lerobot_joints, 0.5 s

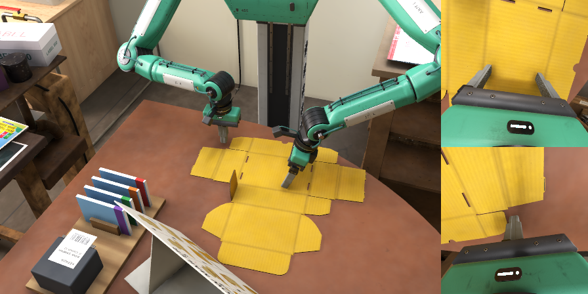R joints 24 32 -66 117 34 -96 69, 356 -99 25, 0 0 -100, 1 -100 0, 0. L joints 58 44 -100 107 65 -49 -23, 450 133 17, 0 -33 -94, -100 -1 0, 100. Torso joints 705. Base. Camera 1429 283 1011, -70 -26 -67, -29 96 -7
{"right_j1.pos": 23.9, "right_j2.pos": 31.5, "right_j3.pos": -66.5, "right_j4.pos": 117.3, "right_j5.pos": 34.5, "right_j6.pos": -96.3, "right_j7.pos": 69.4, "right_grip.pos": 0, "left_j1.pos": 57.9, "left_j2.pos": 44.4, "left_j3.pos": -99.5, "left_j4.pos": 106.5, "left_j5.pos": 64.8, "left_j6.pos": -49.5, "left_j7.pos": -22.9, "left_grip.pos": 91, "t1.pos": 705.4, "forward.pos": 0.0, "left.pos": 0.0, "turn_left.pos": 0.0}

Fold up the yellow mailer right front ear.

{"right_j1.pos": 24.1, "right_j2.pos": 31.3, "right_j3.pos": -66.4, "right_j4.pos": 116.9, "right_j5.pos": 34.8, "right_j6.pos": -96.4, "right_j7.pos": 69.2, "right_grip.pos": 0, "left_j1.pos": 56.9, "left_j2.pos": 43.6, "left_j3.pos": -99.9, "left_j4.pos": 104.9, "left_j5.pos": 64.1, "left_j6.pos": -48.4, "left_j7.pos": -23.1, "left_grip.pos": 91, "t1.pos": 704.2, "forward.pos": 0.0, "left.pos": 0.0, "turn_left.pos": 0.0}
